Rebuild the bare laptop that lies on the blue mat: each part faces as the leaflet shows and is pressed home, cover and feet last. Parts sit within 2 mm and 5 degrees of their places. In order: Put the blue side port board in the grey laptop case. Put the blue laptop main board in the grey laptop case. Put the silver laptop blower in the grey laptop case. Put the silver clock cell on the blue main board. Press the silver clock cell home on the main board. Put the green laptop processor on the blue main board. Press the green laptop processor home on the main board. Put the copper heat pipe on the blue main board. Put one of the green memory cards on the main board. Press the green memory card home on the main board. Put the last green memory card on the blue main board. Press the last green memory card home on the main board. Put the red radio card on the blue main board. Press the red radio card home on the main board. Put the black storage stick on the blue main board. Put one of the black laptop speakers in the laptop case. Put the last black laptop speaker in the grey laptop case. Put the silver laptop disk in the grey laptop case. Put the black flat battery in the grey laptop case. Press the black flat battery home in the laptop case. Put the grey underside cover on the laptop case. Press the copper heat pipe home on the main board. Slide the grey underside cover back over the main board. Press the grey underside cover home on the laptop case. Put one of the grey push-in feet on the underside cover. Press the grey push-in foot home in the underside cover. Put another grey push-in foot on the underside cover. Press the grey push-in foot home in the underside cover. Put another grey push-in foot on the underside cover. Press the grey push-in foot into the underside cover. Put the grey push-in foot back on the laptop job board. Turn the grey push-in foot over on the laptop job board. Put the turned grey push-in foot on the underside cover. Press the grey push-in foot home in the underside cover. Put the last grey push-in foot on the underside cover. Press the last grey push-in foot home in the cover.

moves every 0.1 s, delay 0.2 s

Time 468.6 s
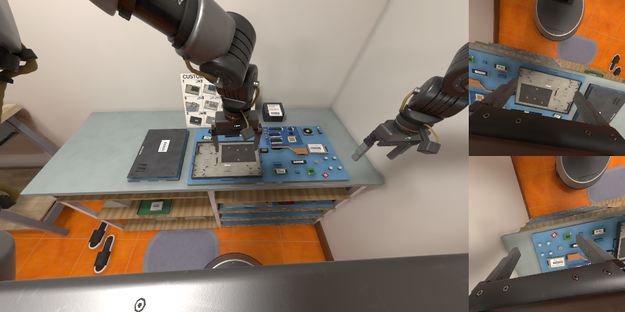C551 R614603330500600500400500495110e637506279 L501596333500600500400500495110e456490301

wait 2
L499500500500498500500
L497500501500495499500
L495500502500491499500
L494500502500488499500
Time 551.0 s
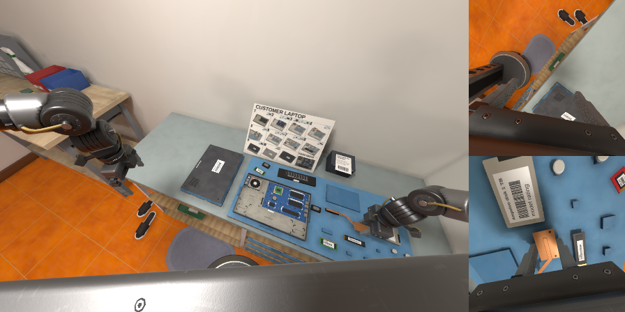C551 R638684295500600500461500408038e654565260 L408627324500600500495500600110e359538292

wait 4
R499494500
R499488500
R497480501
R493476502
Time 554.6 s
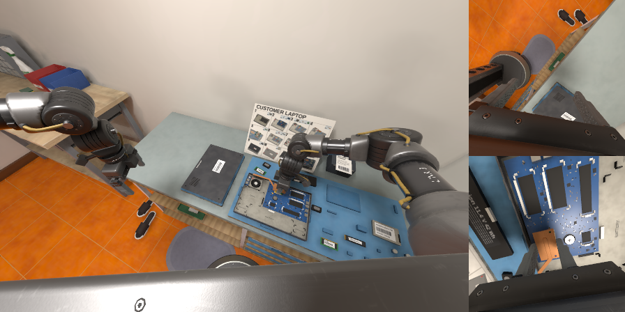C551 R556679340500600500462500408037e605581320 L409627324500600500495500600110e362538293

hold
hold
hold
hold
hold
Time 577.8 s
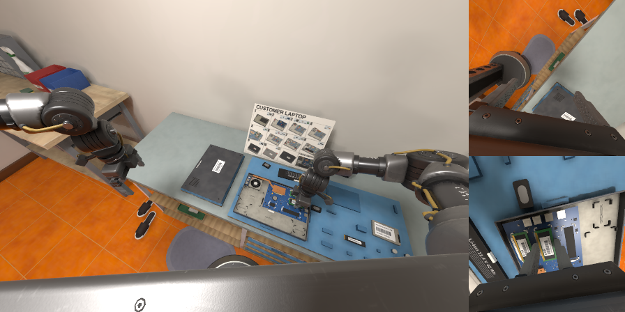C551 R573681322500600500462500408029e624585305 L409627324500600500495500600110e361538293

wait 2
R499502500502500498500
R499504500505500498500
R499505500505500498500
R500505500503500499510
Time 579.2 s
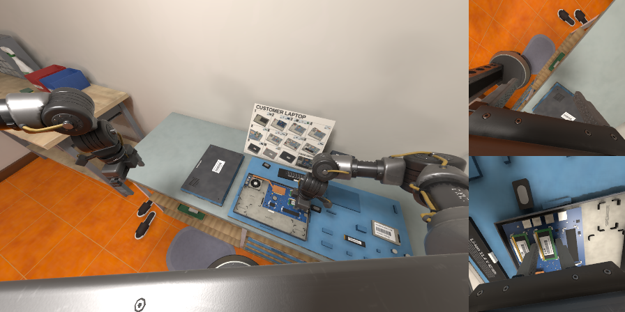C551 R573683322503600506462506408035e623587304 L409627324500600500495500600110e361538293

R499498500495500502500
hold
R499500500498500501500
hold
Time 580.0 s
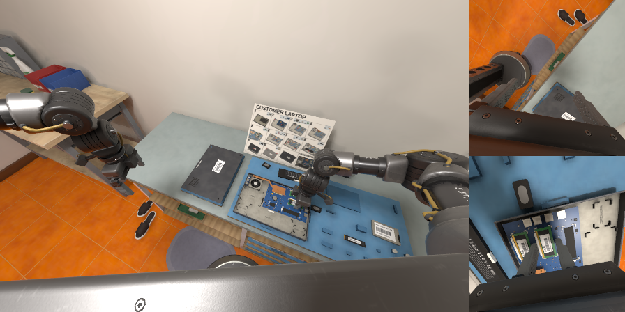C551 R573681322499600500462500408035e624585304 L409627324500600500495500600110e361538293

hold
hold
hold
R499501500
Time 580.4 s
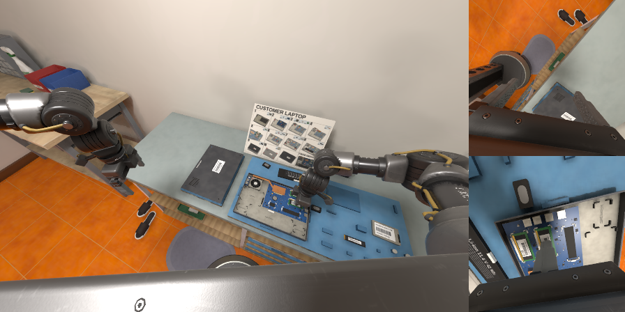C551 R573681322499600500462500408000e624585304 L409627324500600500495500600110e361538293

R499503500
R499506500
R499508500
R499508500
R499508500
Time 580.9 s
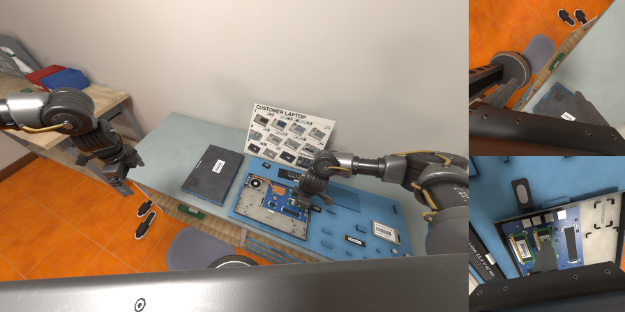C551 R573683322499600500462500408000e624586304 L409627324500600500495500600110e361538293

R499510500
hold
hold
R499510500
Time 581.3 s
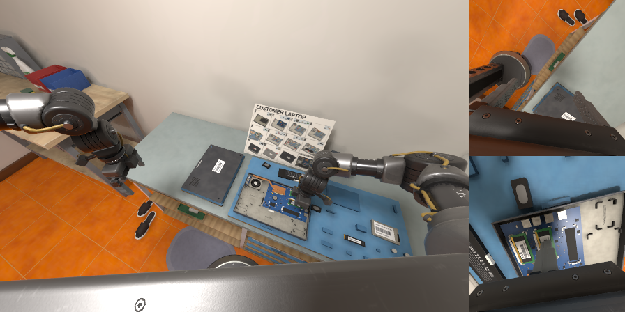C551 R574683323500600500462500408000e624587305 L409628325500600500495500600110e362538294

hold
hold
R499505500
R500499499
R502487497500499500500e506489500
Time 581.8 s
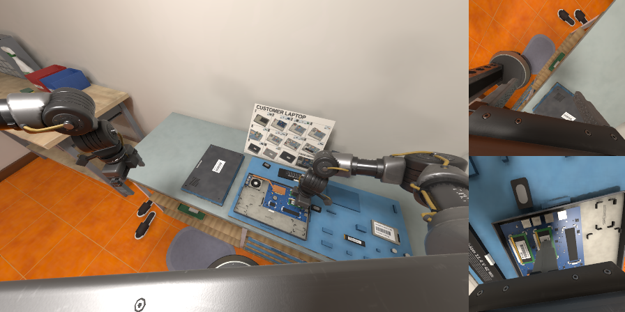C551 R574683323500600500462500408000e624587305 L409627325500600500495500600110e362538294

R505476494500498500510
R510475489500496500506
R514482484500495500509
R519491480500493499500
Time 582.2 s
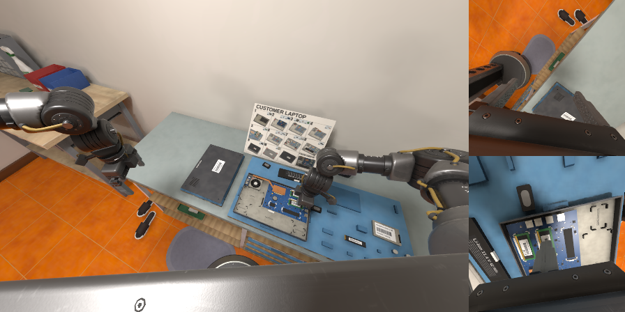C551 R575677320500600500463500407006e625583304 L409627324500600500495500600110e361538292

R523497477500492500511
R529500472499491500500
R534501467500491500506
R538501462500491500500
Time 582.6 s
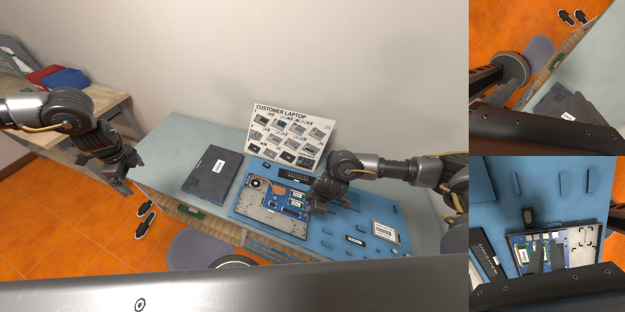C551 R583673312500600500473500404013e634579297 L409627324500600500495500600110e361538292

R543500456500491500505
R545500455500491500500
R547500454500491500505
R547500454500491500500
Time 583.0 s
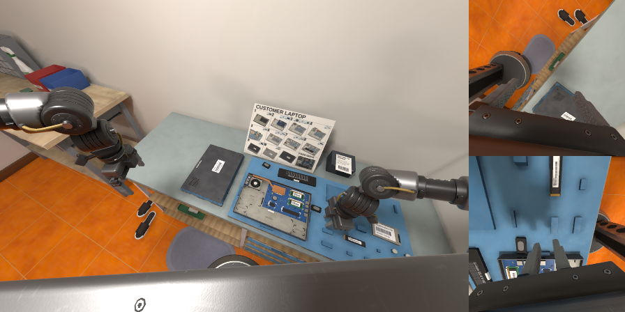C551 R599674297500600500485500401024e646575280 L409627324500600500495500600110e360538293

R545499455500492500503
R544499455500492500500
R542500458500491500500
R538500462500491499500
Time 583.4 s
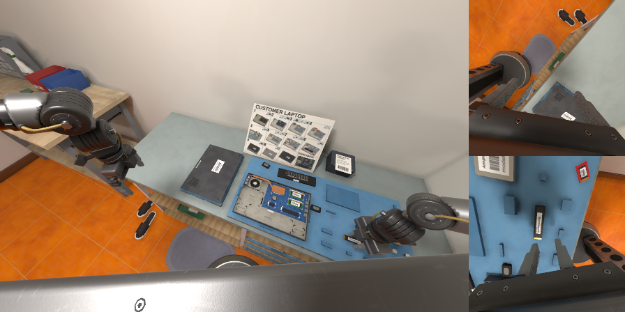C551 R618674278500600500497500400032e655564256 L408627324500600500495500600110e359538292

R534500466500491500500
R529502471500493500500
R525504476500494500500e500489484
R519508481500496500500e500496490
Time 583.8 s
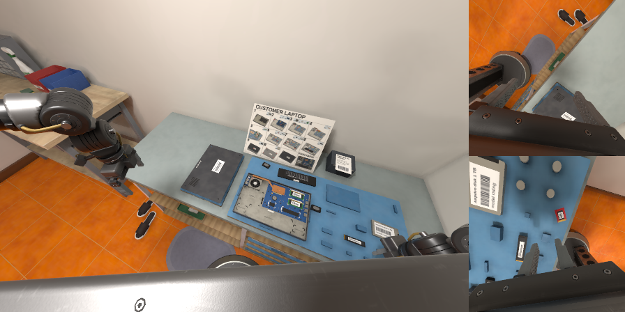C551 R633674263500600500509500400032e657552241 L408627324500600500495500600110e360538292

R515510485
R510512489500499500500
R505512494
R501511498
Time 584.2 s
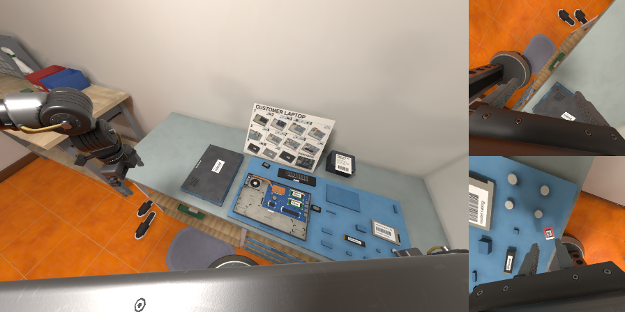C551 R641677256500600500514500401032e657549236 L408627324500600500495500600110e359538292

R499509500
R499505500
hold
R499501499
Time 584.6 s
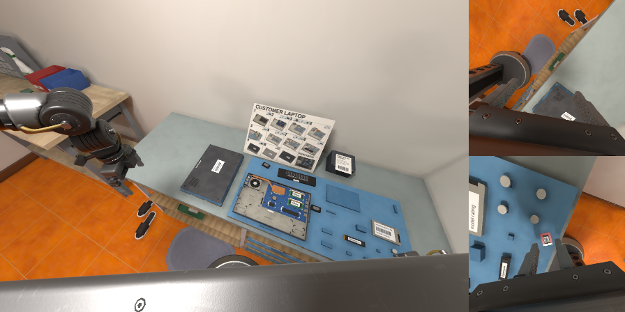C551 R642681255500600500514500401032e657551238 L408627324500600500495500600110e359538292

hold
hold
hold
R500507501
R501513501500500500496
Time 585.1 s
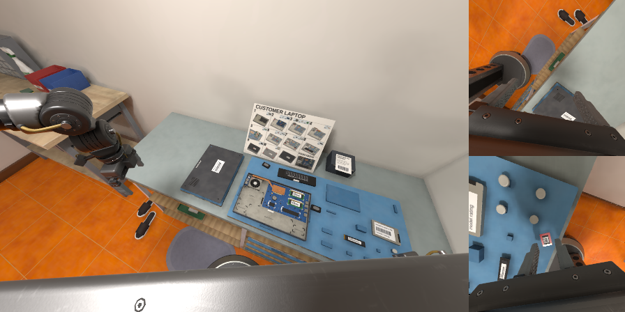C551 R642681254500600500514500401032e657552239 L408627324500600500495500600110e359538292

R501516500
R500513501
R499508501
hold
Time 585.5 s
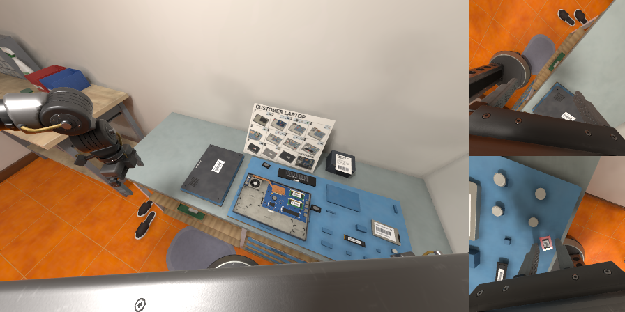C551 R643685255500600500514500401028e657555242 L408627324500600500495500600110e359538292

R499502500
hold
hold
hold
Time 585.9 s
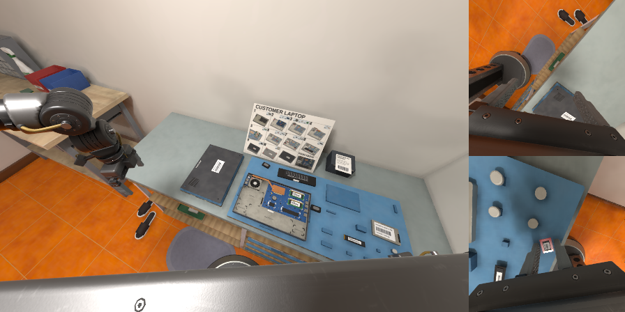C551 R643687255500600500514500401028e657556243 L408627324500600500495500600110e359538292

hold
R499500500500500500496
hold
hold
hold
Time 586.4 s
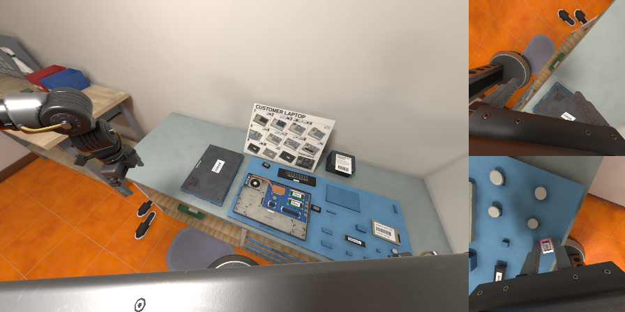C551 R643687255500600500514500401024e657557243 L408627324500600500495500600110e359538292

R499500500500500500495
hold
R499500500500500500490
R499500500500500500490
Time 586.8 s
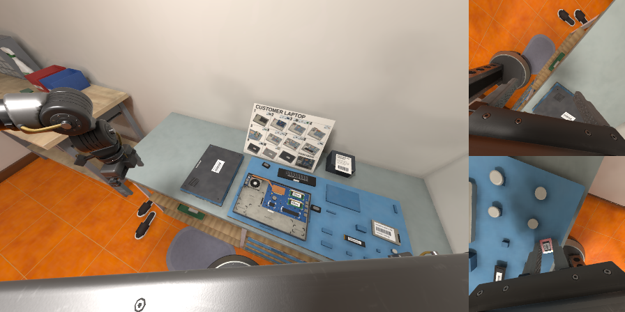C551 R643687255499600500515500401021e657557243 L408627324500600500495500600110e359538292

R499500500500500500490
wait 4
R499495500
R499488501
R497478502
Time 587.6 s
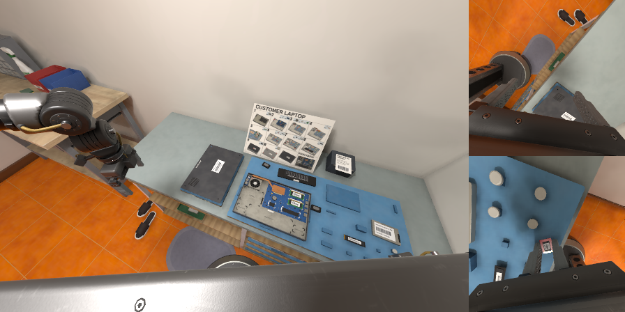C551 R643687255499600500515500401021e657556243 L408627324500600500495500600110e359538292

R493471504500501500500
R489472506500503500500
R484478510500504500500
R478489514500505500500
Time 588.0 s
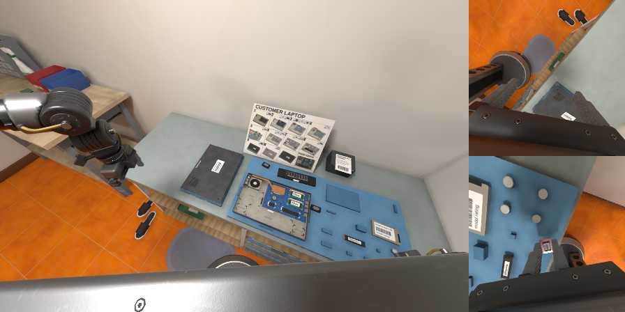C551 R642678256500600500514500401021e657551238 L408627324500600500495500600110e359538292

R474496518500506500500
R468500522500507500500
R463501525499507500500
R457501529499507500500
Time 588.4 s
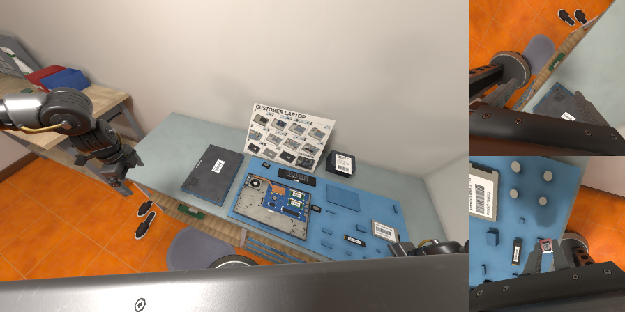C551 R633673261499600500506500400021e657549237 L408627324500600500495500600110e360538292

R452500532500507500500
R447500535500508500500
R444500537500508499500
R444500538499507499500e479536562
